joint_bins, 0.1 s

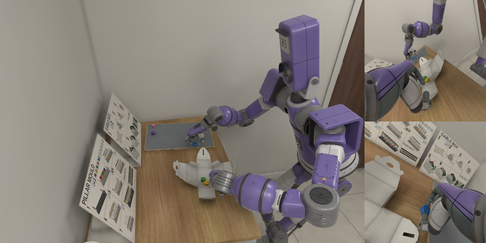R joints 44 33 -18 122 16 -94 40, 498 -228 78, 1 0 -100, 98 -21 1, 11, tips 17 29 106, 18 64 108, 7 45 63, -10 42 56. L joints 104 59 -89 102 121 -55 -65, 457 140 117, -1 -14 -99, 4 99 -14, 10, tips 18 -29 106, 18 -65 108, 6 -43 74, -10 -40 66. Torso joints 407. Base. Camera 690 869 948, -10 -84 -54, -99 13 -3

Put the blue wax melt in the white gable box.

132 119 118 130 120 121 131 0 128 128 128 128 128 128 128 128 128 128 128 128 128 128 128 128 128 128 128 28 128 128 128 128 128 128 128 128 128 128 128 128 128 128 128 128
